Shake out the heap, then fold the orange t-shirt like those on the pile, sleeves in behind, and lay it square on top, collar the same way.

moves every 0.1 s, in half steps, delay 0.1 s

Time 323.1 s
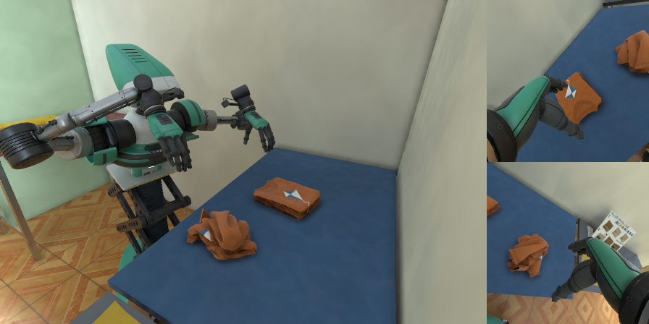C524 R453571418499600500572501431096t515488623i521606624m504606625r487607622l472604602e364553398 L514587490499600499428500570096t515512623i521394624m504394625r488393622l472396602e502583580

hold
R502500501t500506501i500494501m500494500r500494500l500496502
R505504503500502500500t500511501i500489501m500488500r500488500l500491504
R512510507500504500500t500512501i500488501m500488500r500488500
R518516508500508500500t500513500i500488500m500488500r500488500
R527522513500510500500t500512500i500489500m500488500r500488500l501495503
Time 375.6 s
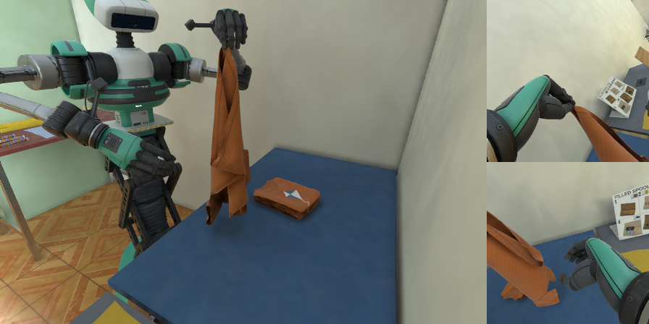C524 R456558393560558556567502426034t515525624i521573625m504575625r487577621l472579609e333513408 L490495427514571431486571569000t515457624i522451625m505450626r488453622l472451609e497525547

R553500520502510501500m500501500
R553500520501508503500
R553500520501508503500
R548500517501508503500
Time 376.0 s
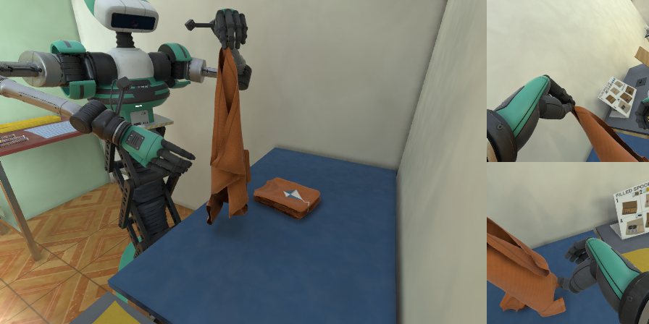C524 R467558397562558553562504422043t515518624i521576625m504576625r487577621l472579609e344505407 L490495427514571431486571569000t515457624i522451625m505450626r488453622l472451609e497525547

R541500513502508501500
R529498509502506501500
R518498505500504500500
hold
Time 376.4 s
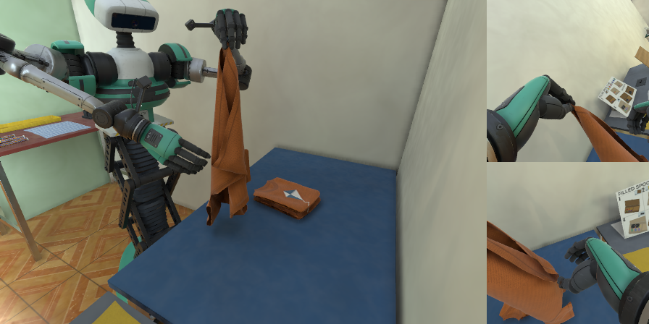C524 R475558399564558550559505419043t515517624i521576625m504576625r487577621l472579609e354495409 L490495427514571431486571569000t515457624i522451625m505450626r488453622l472451609e497525547

hold
R500500500
hold
hold
R503502504t500497500i500504500m500503500r500503500l500503500
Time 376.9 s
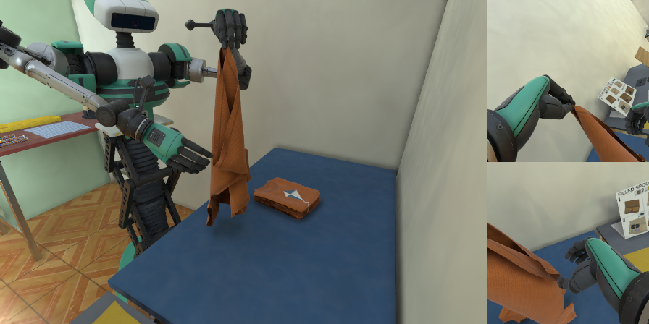C524 R475558399565558550558505419043t515517624i521576625m504576625r487577621l472579609e355494409 L490495427514571431486571569000t515457624i522451625m505450626r488453622l472451609e497525547

R505506507
R509510512
R515514518
R519516520e538480514
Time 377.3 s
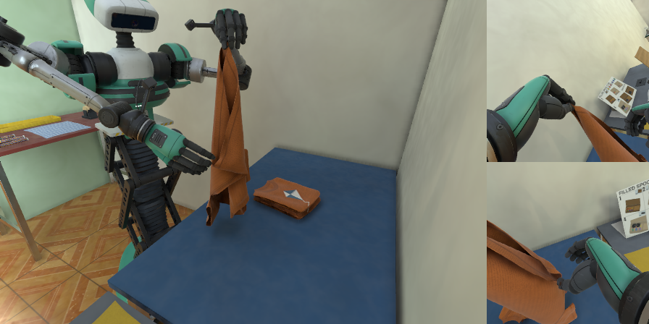C524 R477560401565558550558505419049t515515624i521579625m504579625r487580621l472582610e360491411 L490495427514571431486571569000t515457624i522451625m505450626r488453622l472451609e497525547

R520518522e536486513
R518520521e534496509
R518520521e532500508
R516520520e528504506
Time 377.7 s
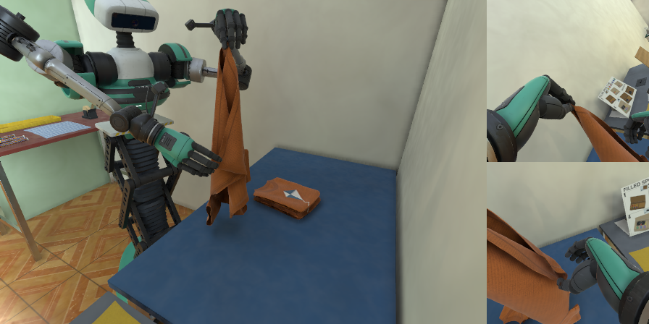C524 R481564405564558550558505419050t515515624i521580625m504579625r487580621l472582610e367489413 L490495427514571431486571569000t515457624i522451625m505450626r488453622l472451609e497525547

R516518520e524504506
R513512514e522504505
R510506510e513500505
R504502505e506502501
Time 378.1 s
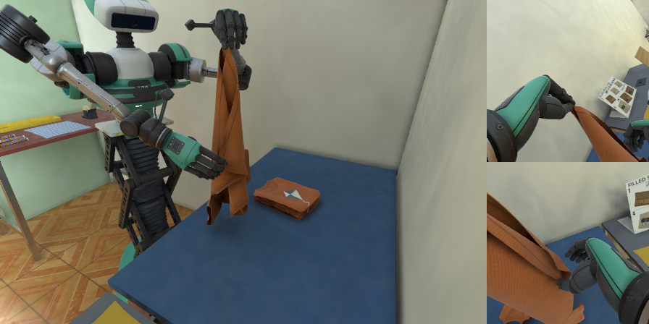C524 R484567408565558550558505419050t515515624i521580625m504579625r487580621l472582610e371490414 L490495427514571431486571569000t515457624i522451625m505450626r488453622l472451609e497525547

Re502500501
hold
hold
hold
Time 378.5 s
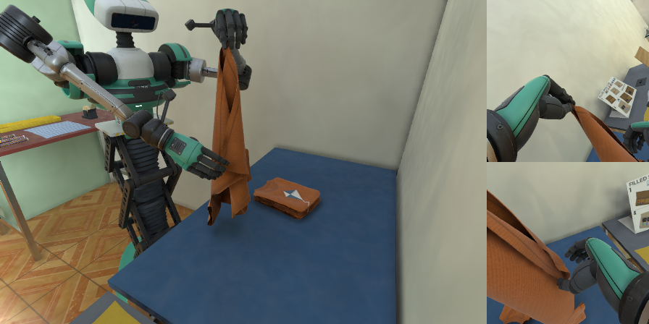C524 R484567408565558550558505419050t515515624i521580625m504579625r487580621l472582610e371490414 L490495427514571431486571569000t515457624i522451625m505450626r488453622l472451609e497525547

Rt500501500l500501500
Rt500506500i500495500m500495500r500495500l500496500
Rl500496500
Ri500495500m500495500r500495500
Rt500503500i500495500m500495500r500495500l500496500
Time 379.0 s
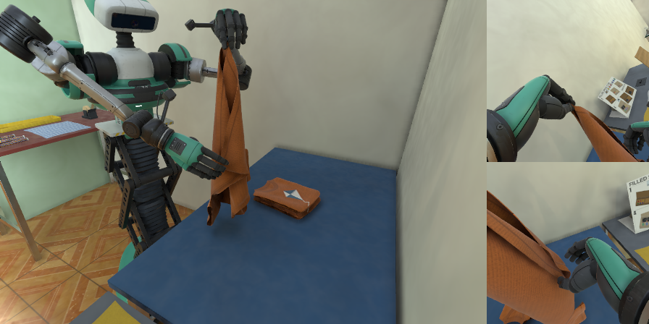C524 R484567409565558550558505419040t515520624i521575625m504575625r487576621l472579610e371490414 L490495427514571431486571569000t515457624i522451625m505450626r488453622l472451609e497525547

Rt500503500i500496500m500495500r500495500
Ri500496500m500495500r500495500l500496500
Rt500503500i500496500m500495500r500495500l500496500
Rt500503500i500496500m500495500r500495500l500496500
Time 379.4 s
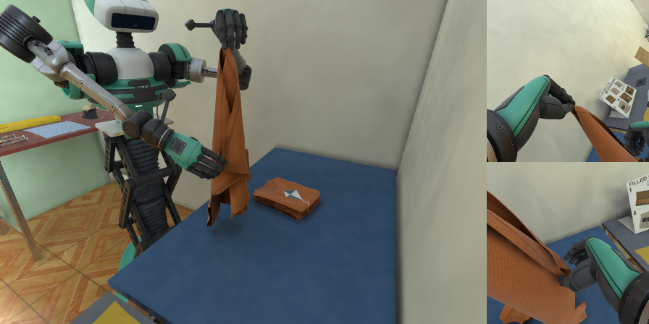C524 R484567409565558550558505419032t515523624i521570625m504569625r487570621l472574610e371490414 L490495427514571431486571569000t515457624i522451625m505450626r488453622l472451609e497525547

Rt500503500i500496500m500495500r500495500l500495500
Rt500503500i500496500m500495500r500496500l500495500
Rt500503500i500496500m500495500r500496500l500494500
Rt500503500i500496500m500495500r500495500l500494500
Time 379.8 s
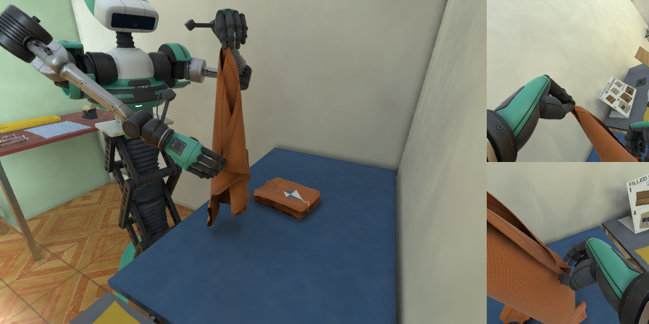C524 R484567409565558550558505419023t515526624i521565625m504562625r487564621l472568610e371490414 L490495427514571431486571569000t515457624i522451625m505450626r488453622l472451609e497525547

Rt500504500i500496500m500495500l501494500
Ri500495500m500495500r500495500l501494500
Rt500504500i500495500m500495500r500495500l500494500
Rt499504500i500495500m500495500r500495500l500494500
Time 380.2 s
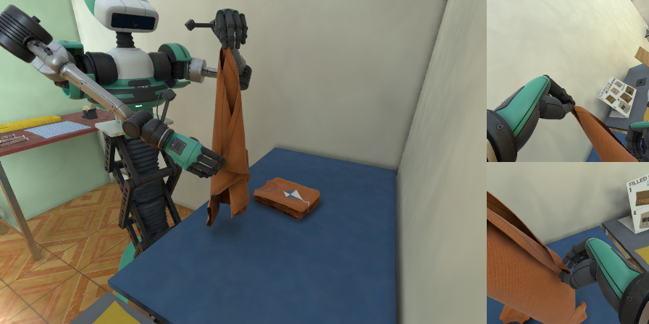C524 R484567409565558550558505419013t516530624i521560625m504556625r487558621l473560610e371490414 L490495427514571431486571569000t515457624i522451625m505450626r488453622l472451609e497525547

Rt499504500i500495500m500495500r500495500l500494500
Rt500504500i500495500m500495500r500495500l500494500
Rt500504500i500495500m500495500r500495500l500494500
Rt500505500i500495500m500496500r500495500l500495499
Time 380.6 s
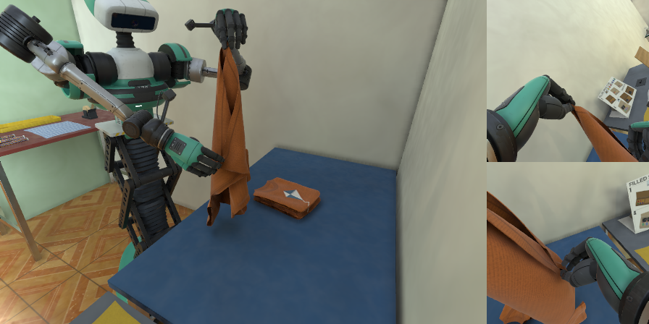C524 R484567409565558550558505419002t515535624i521554626m504550625r487552622l472553610e371490414 L490495427514571431486571569000t515457624i522451625m505450626r488453622l472451609e497525547

Rt500505500i500494499r500496500
Rt500505500
Rt500505500
Rt500506500
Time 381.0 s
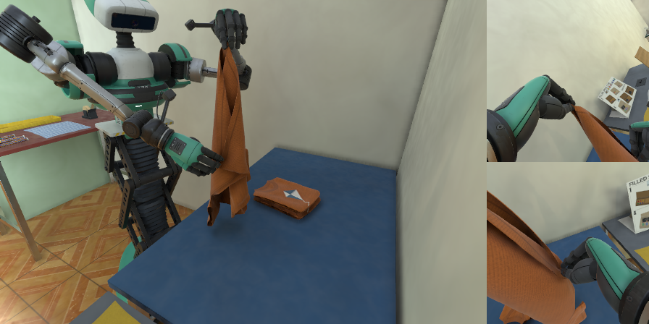C524 R484567409565558550558505419000t515539625i521549625m504547626r487547622l472549609e371490414 L490495427514571431486571569000t515457624i522451625m505450626r488453622l472451609e497525547

Rt500507499
Rt500508499
Rt502513495i499493497m500496498
Rt504530485i498483492m501491495
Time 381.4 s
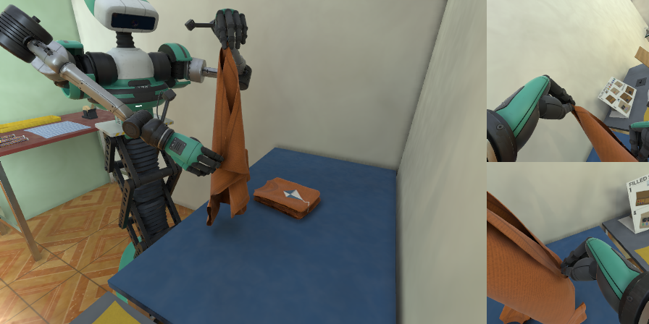C524 R484567409565558550558505419000t514541626i522550626m504548626r487547622l472549609e371490414 L490495427514571431486571569000t515457624i522451625m505450626r488453622l472451609e497525547

Rt507543473i496474487m502487492
Rt508543471i497473485m502487492
Rt508540473
hold
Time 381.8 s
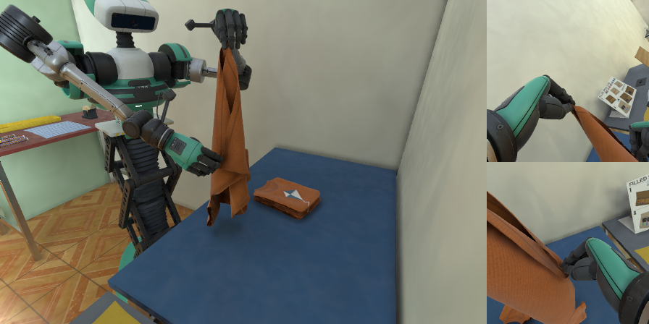C524 R484567409565558550558505419000t513548623i522549625m504547626r487547622l472549609e371490414 L490495427514571431486571569000t515457624i522451625m505450626r488453622l472451609e497525547

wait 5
R496500498t508536476i497476487m501488493r500501500l500501501
R495500497t505518490i499492496m500503499r499510502l498510502
R491500495t502486501i500517502m500518501r499526502l498523502
R491498495t501466502i501527500m500529500r498531500l500530500
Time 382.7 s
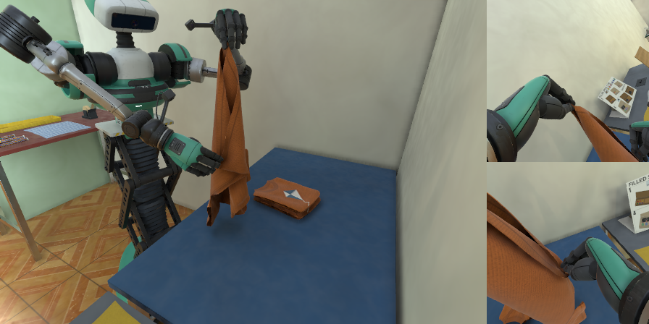C524 R484567408565558550558505419000t514548622i522552626m504550626r487553623l471555610e370490414 L490495427514571431486571569000t515457624i522451625m505450626r488453622l472451609e497525547

R491498495t501465503i500527500r501523499l501520499
R493498496t500476501i499518499m500516499r502512498l501511499
Rm500508499l502506499
hold
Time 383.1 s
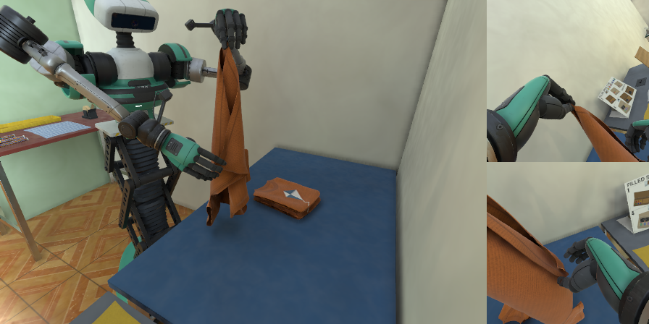C524 R482567407565558550558505419050t515514625i522580626m504578626r487581622l471581610e369491413 L490495427514571431486571569000t515457624i522451625m505450626r488453622l472451609e497525547

R500500500
hold
hold
hold
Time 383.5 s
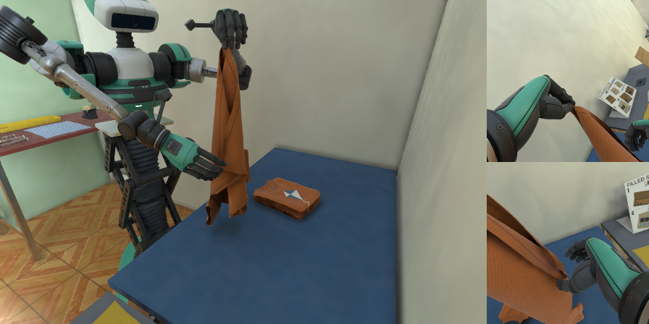C524 R482567407564558550558505419054t515512625i521581626m504581625r488582622l473584609e369491413 L490495427514571431486571569000t515457624i522451625m505450626r488453622l472451609e497525547

hold
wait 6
R501500503500502500500t500505500i500495500m500495500r500495500l500496500e504502500
R503502506500504500500e508500502
R508506511500506500500t500502500i500499500m499500500l500496500e510500503
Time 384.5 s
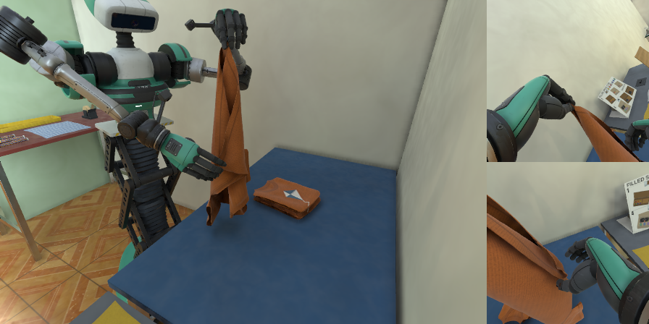C524 R482567407565558549558505418049t515514625i521578626m504579625r488580622l473581610e369491413 L490495427514571431486571569000t515457624i522451625m505450626r488453622l472451609e497525547

R510508515498508499500t501512498i500495499m500498499e516502504
R512510516498510499500t500501500i500499500m500499500e518502505
R512510516498512499500t500508499i500494499m500497500r500494500l500495500e520496509
R512510516498510499500t499496501i500501500m500499501r500499500l500500499e524496511
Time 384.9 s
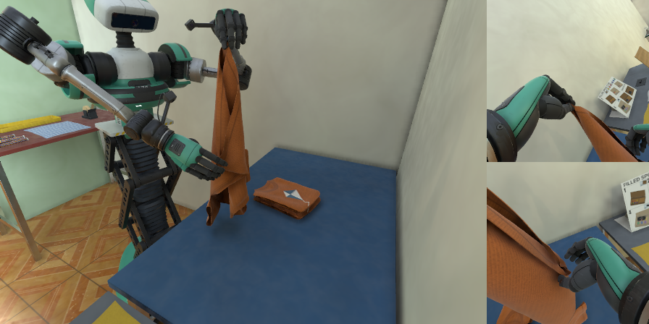C524 R485569410568558545553504415040t515521624i521575625m504577625r488577622l473579610e372491414 L490495427514571431486571569000t515457624i522451625m505450626r488453622l472451609e497525547

R510510515498510499500i500502500l500501500e524498511
R508508511500508500500
R505504507500506500500t500498500
hold
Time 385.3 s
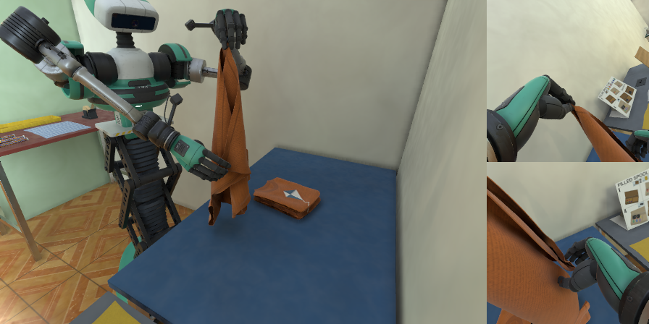C524 R486571412571558541548503412042t515518625i521576625m504576626r488576622l473579609e375491416 L490495427514571431486571569000t515457624i522451625m505450626r488453622l472451609e497525547

hold
hold
hold
hold
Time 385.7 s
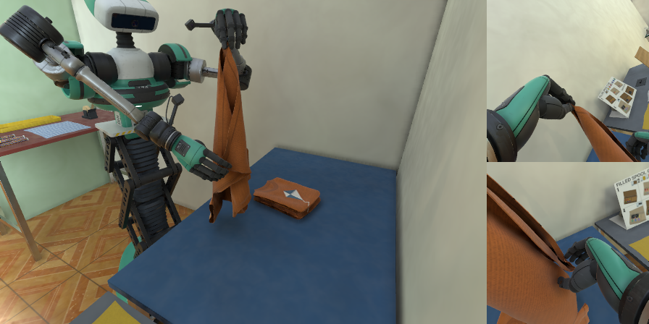C524 R487571412571558540547503412043t515518625i521576625m504576626r488576622l473579610e376490416 L490495427514571431486571569000t515457624i522451625m505450626r488453622l472451609e497525547

hold
hold
hold
hold
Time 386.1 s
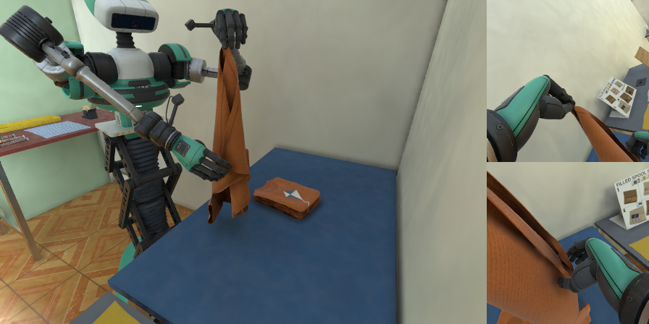C524 R487571412571558540547503412043t515518625i521576625m504576626r488576622l473579610e376490416 L490495427514571431486571569000t515457624i522451625m505450626r488453622l472451609e497525547

hold
hold
hold
hold
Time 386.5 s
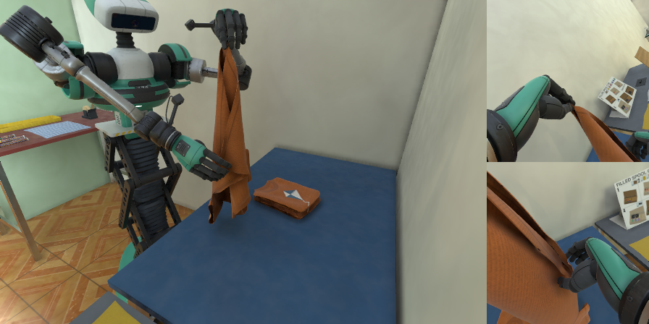C524 R487571412571558540547503412043t515518625i521576625m504576626r488576622l473579610e376490416 L490495427514571431486571569000t515457624i522451625m505450626r488453622l472451609e497525547

hold
hold
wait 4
Rt500504500i500497500m500496500r500497500l500498500
Rt500506500i500495500m500495500r500495500l500497500
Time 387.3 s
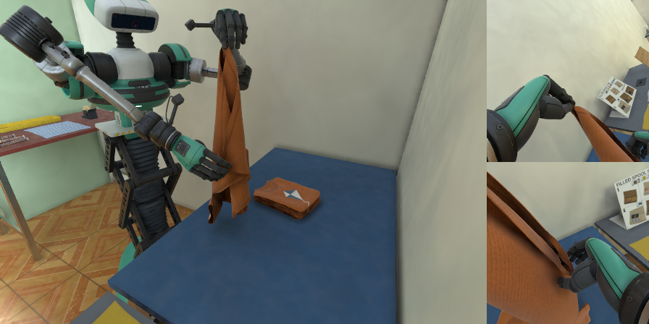C524 R487571412571558540547503412043t515518625i521576625m504576626r488576622l473579610e376490416 L490495427514571431486571569000t515457624i522451625m505450626r488453622l472451609e497525547

Rm500494500r500495500l500497500
Rt500505500i500495500m500494500r500495500l500496500
Rt500505500i500495500m500494500r500495500
Rm500494500r500495500l500496500
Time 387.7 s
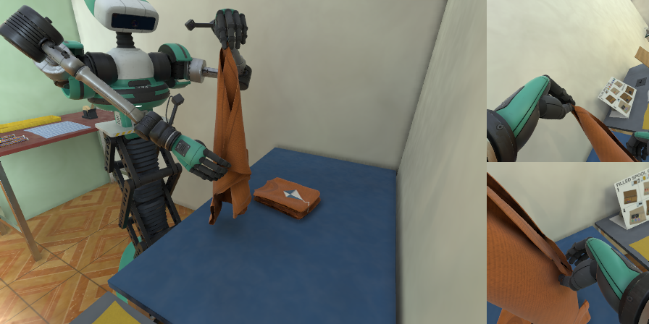C524 R487571412571558540547503412031t515524625i521571625m504569626r488571622l473575610e376490416 L490495427514571431486571569000t515457624i522451625m505450626r488453622l472451609e497525547

Rt500505500i500495500m500494500r500495500l500496500
Rt500505500i500495500m500494500r500495500l500496500
Rt500505500i500495500m500494500r500495500l500495500
Rt500505500i500495500m500494500r500495500l500495500
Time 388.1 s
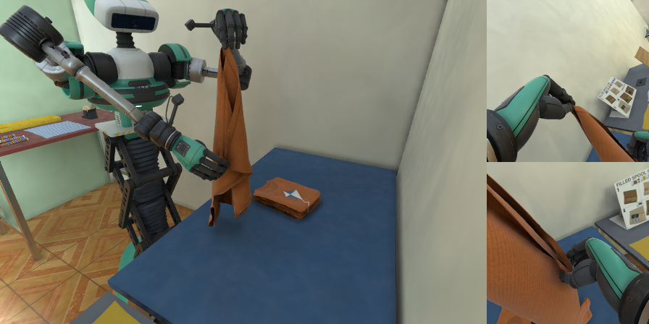C524 R487571412571558540547503412017t515530625i521564625m504561626r488563622l472569610e376490416 L490495427514571431486571569000t515457624i522451625m505450626r488453622l472451609e497525547

Rt500505500i500495500m500494500r500495500l500494500
Rt500505500i500495500m500494500r500495500l500494500
Rt500505500i500495500m500494500r500495500l500494500
Rt500505500i500495500m500494500r500495500l500494500
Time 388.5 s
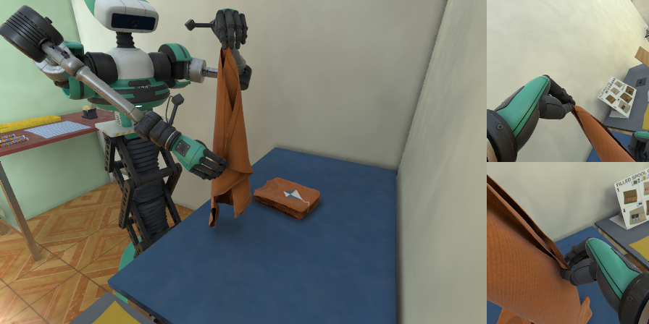C524 R487571412571558540547503412004t515536625i521558625m504553626r488557622l472562610e376490416 L490495427514571431486571569000t515457624i522451625m505450626r488453622l472451609e497525547

Rt500506500i500495500m500494500r500495500l500494500
Rt500507500i500494500m500495499r500495500l500494500
Rt500509499i500493499r500495500l500494500
Rt500505498r500495500l501494499
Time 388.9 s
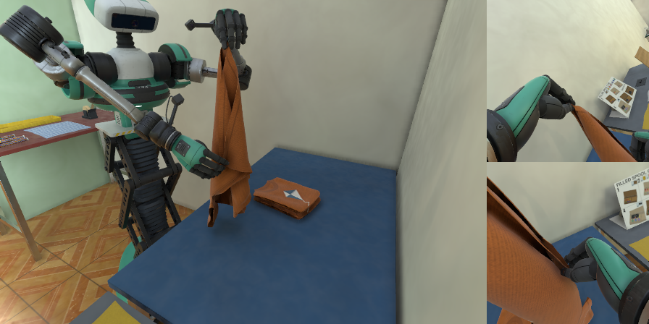C524 R487571412571558540547503412000t515538626i522554627m503550627r488551622l472554610e376490416 L490495427514571431486571569000t515457624i522451625m505450626r488453622l472451609e497525547

Rt502525490i498486494m501491495
Rt504541479i497478490m502487492
Rt507550469i497473485m502485491l500499500
Ri497472485
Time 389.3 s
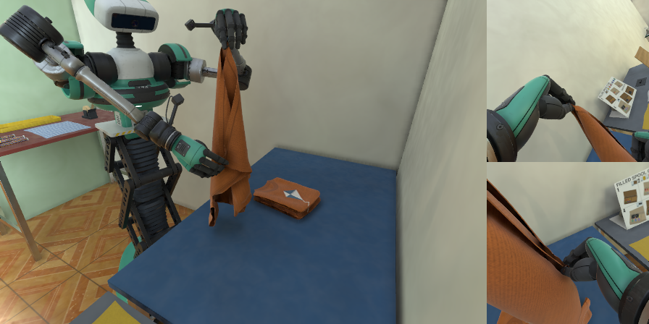C524 R487571412571558540547503412000t516540626i521553626m503547626r488547622l473549609e376490416 L490495427514571431486571569000t515457624i522451625m505450626r488453622l472451609e497525547

Rm503488493
hold
hold
Rt506547470
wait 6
R500500500498498499500
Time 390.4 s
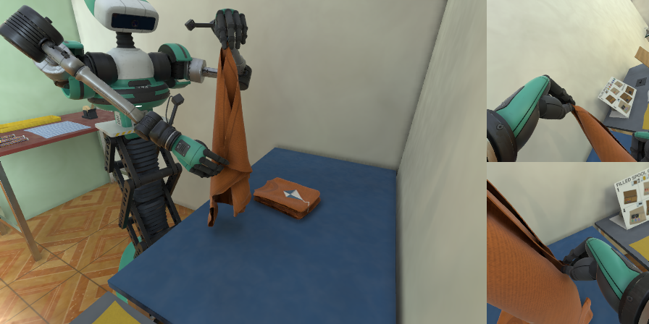C524 R487571412571558540547503412000t516542625i522554627m503545625r488547622l473549609e376490416 L490495427514571431486571569000t515457624i522451625m505450626r488453622l472451609e497525547

R500500500498496499500
R500498500497494501500
R501498498497492501500
R499498497496490503500 L499500502
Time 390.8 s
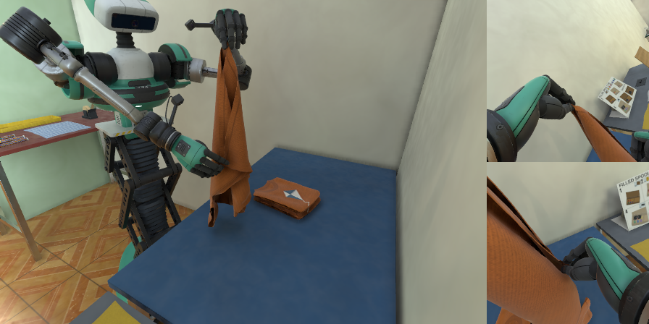C524 R487571412570559541550502413000t516542625i522554627m503545625r488547622l473549609e376491416 L490495427514571431486571569000t515457624i522451625m505450626r488453622l472451609e497525547

R496500498496486503500
R497496496495484502500 L501500503
R497496494492482502500
R495494493492480502500 L503500504
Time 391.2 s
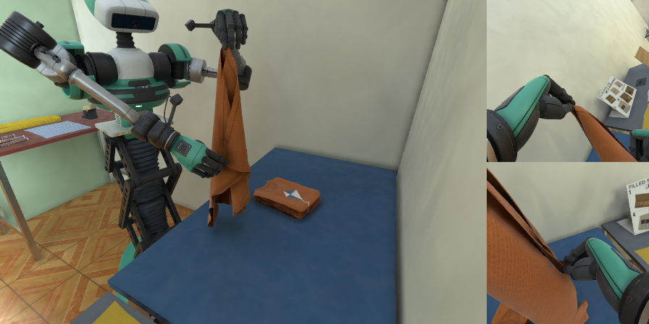C524 R486571412564562546559499419000t516542625i522554627m503545625r488547622l473549609e372494413 L490495428514571431486571569000t515457624i522451625m505450626r488453622l472451609e497525547

R492494493492478502500 L503500504
R491492491492476502500 L504500505500498500500
R490490490489474503500 L504500505
R487490486489474503500e462560482 L505502507e500500504
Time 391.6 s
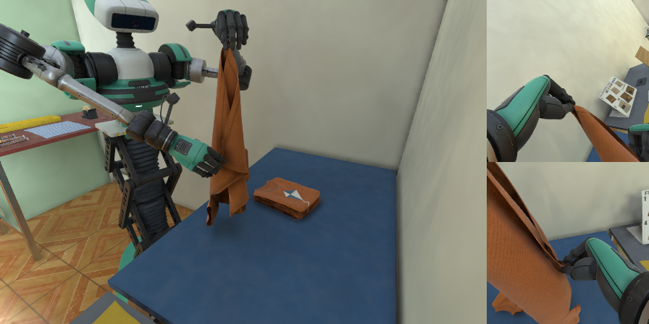C524 R485570410556565551570497429000t516542625i522554627m503545625r488547622l473549609e368499410 L491496428514571431486571569000t515457624i522451625m505450626r488453622l472451609e497525548

R488490484489474503500e464568482 L505502507e500504509
R485490482488474505500e470566488 L505502507e501500507
R482486483485480506500e476538494 L505504507500498500500
R481484485480488507500e483500498 L507504508
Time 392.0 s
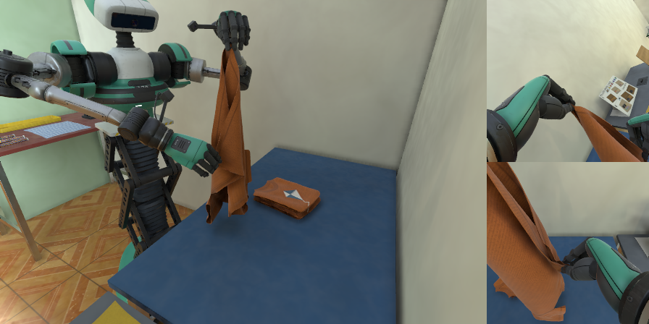C524 R481568407543572554582494444000t516542625i522554627m503545625r488547622l473549609e360513407 L492496430515571431485571569000t515457624i522451625m505450626r488453622l472451609e497526550

R479478484476494507500 L509502512500498500500
R475476484473496508500 L510504515500498500500
R471474482471498507500 L512506516500496500500
R471470482472498505500 L512504516
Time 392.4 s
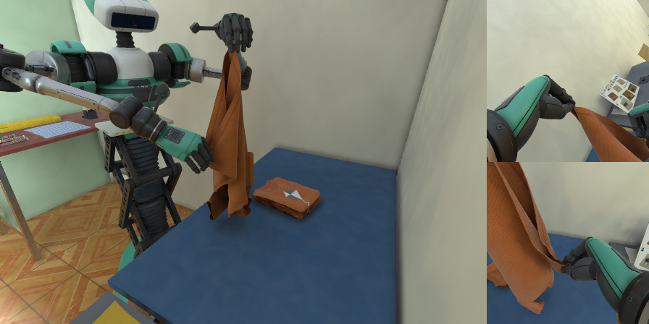C524 R476564403537583541585488448000t516542625i522555627m503545625r488547622l473549609e357505407 L494497432516571431484571569000t515457624i522451625m505450626r488453622l472451609e497526553

R469466481475500500500e467468502 L515504518501496498500
R468462480477500492500e456480501 L515506518501496498500
R465454481477500487500e446480502 L517508519500496500500
R465448481478500486500e448484503 L516506520500496500500
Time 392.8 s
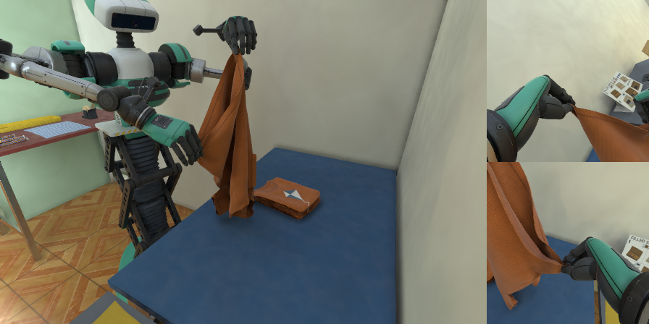C524 R470557398540588527584476451000t516542625i522555627m503545625r488547622l473549609e349499408 L498499436518571432482571569000t515457624i522451625m505450626r488453622l472451609e497527556

R467444484477502487500e443496503 L516506520500496500500
R471446486477502487500 L516508520500496500500
R475444491477500487500 L517508519500496500500
R479444493479500488500 L517508519500496500500
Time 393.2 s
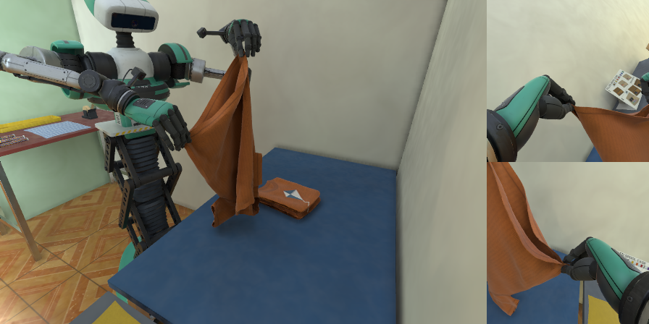C524 R464546394548587512581462455000t516542625i522555627m503545625r488547622l473549609e338499408 L501500439520571432480571568000t515457624i522451625m505450626r488453622l472451609e497528561

R481442494481500489500 L517506519500496500500
R482440495479500488500 L515506518500496500500
R485440499480500487500 L515506518500496500500
R486442501480502487500 L515506518500496500500
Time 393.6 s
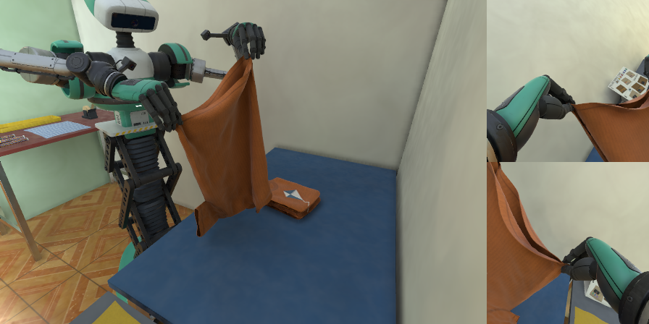C524 R461535393554584501578451461000t516542625i522555627m503545625r488547622l473549609e333499409 L504502443522571433478571567000t515457624i522451625m505450626r488453622l472451609e497528564

R489442503481502489500 L515506518
R493442505482500490500 L514508517500496500500
R498442508484500491500 L514506517
R498444508484500491500e493488505 L515504515501496498500
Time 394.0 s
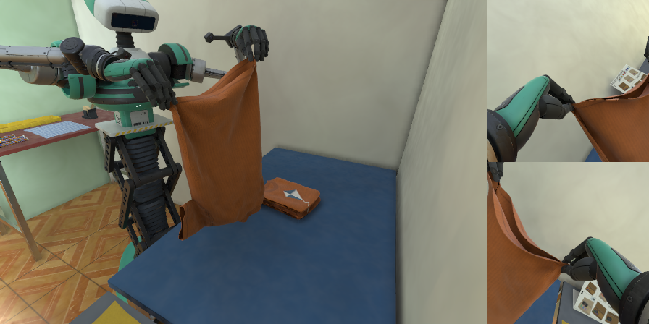C524 R459524393560579490573441467000t516542625i522555627m503545625r488547622l473549609e328500410 L507503446523571433477571567000t515457624i522451625m505450626r488453622l472451609e497529568

R499448511486500492500 L513504514
R500454512488500493500 L509506512500498500500
R501460510490500492500 L508504511500498500500
R502462508490500492500 L509502509500498500500
